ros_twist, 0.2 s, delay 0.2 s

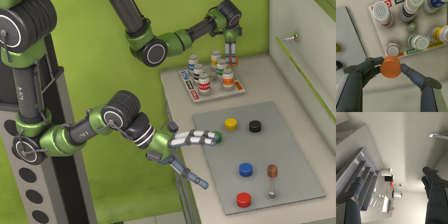R 532 -257 405, 98 -6 -20, 20 -2 98, 126, tips 0 -75 146, 12 74 147, -12 74 147. L 378 660 149, 0 -4 -100, -14 99 -4, 34, tips 0 24 143, 12 -25 146, -12 -28 146. Base. Camera 836 -1210 1246, -31 76 -57, 95 31 -10

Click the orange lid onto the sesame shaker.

right_twist: {linear: {x: 0.000, y: 0.000, z: 0.000}, angular: {x: 0.00, y: 0.00, z: 0.00}}
right_gripper: {position: 0.126}
right_thumb: {thumb_x: 0.000, thumb_y: 0.000, thumb_z: 0.000}
right_index: {index_x: 0.000, index_y: 0.000, index_z: 0.000}
right_middle: {middle_x: 0.000, middle_y: 0.000, middle_z: 0.000}
left_twist: {linear: {x: -0.044, y: -0.004, z: -0.059}, angular: {x: 0.00, y: 0.00, z: 0.00}}
left_gripper: {position: 0.019}
left_thumb: {thumb_x: 0.000, thumb_y: 0.000, thumb_z: 0.000}
left_index: {index_x: 0.000, index_y: 0.000, index_z: 0.000}
left_middle: {middle_x: 0.000, middle_y: 0.000, middle_z: 0.000}
cmd_vel: {linear: {x: 0.000, y: 0.000}, angular: {z: 0.00}}
